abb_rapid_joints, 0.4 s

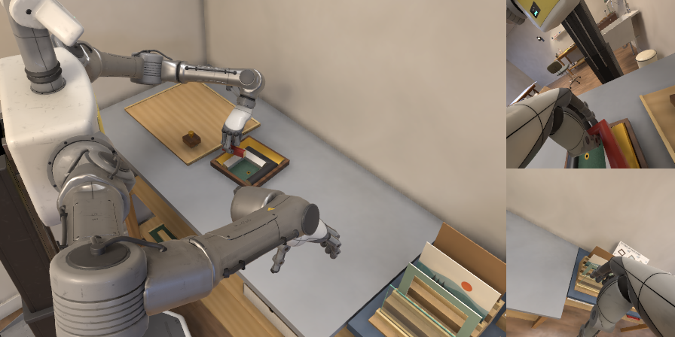R joints 46 121 -57 129 -96 37 -142, 428 -419 377, 0 0 -100, 100 0 0, 104, tips 9 -10 133, 25 112 135, 6 113 135, -11 113 131. L joints 41 41 -41 84 97 -101 -100, 546 241 100, -6 -4 -100, 78 62 -7, 15, tips 16 -34 134, 25 -64 136, 7 -65 135, -11 -46 60. Torso joints 915. Base. Camera 81 -916 1194, 31 65 -69, 91 -42 1
T_ROB_R: MoveAbsJ [46.1,121.0,-56.7,129.2,-96.2,36.7,-141.6], vmax, fine, tool0;
T_ROB_R: g_MoveTo 103.7;
T_ROB_R: Set_thumb [8.8,-10.0,133.1];
T_ROB_R: Set_index [24.9,112.3,134.9];
T_ROB_R: Set_middle [6.5,112.7,135.3];
T_ROB_R: Set_ring [-11.4,113.1,131.3];
T_ROB_L: MoveAbsJ [40.8,40.9,-41.3,83.9,96.8,-101.5,-99.8], vmax, fine, tool0;
T_ROB_L: g_MoveTo 14.6;
T_ROB_L: Set_thumb [15.8,-34.0,134.3];
T_ROB_L: Set_index [25.3,-64.5,135.7];
T_ROB_L: Set_middle [7.3,-65.2,135.3];
T_ROB_L: Set_ring [-10.8,-46.5,60.0];
Set_torso [915.4];
Set_base [0.0,0.0,0.0];

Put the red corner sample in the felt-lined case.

T_ROB_R: MoveAbsJ [46.1,121.1,-56.7,129.3,-96.2,36.6,-141.6], vmax, fine, tool0;
T_ROB_R: Set_index [24.9,112.2,134.9];
T_ROB_R: Set_middle [6.5,112.7,135.4];
T_ROB_L: MoveAbsJ [47.2,35.8,-53.1,80.3,96.9,-101.6,-108.9], vmax, fine, tool0;
T_ROB_L: g_MoveTo 0.5;
T_ROB_L: Set_thumb [16.8,-55.8,127.1];
T_ROB_L: Set_index [23.1,-51.5,130.7];
T_ROB_L: Set_middle [6.7,-56.8,131.9];
T_ROB_L: Set_ring [-10.8,-45.8,60.1];
Set_base [0.0,0.1,0.0];
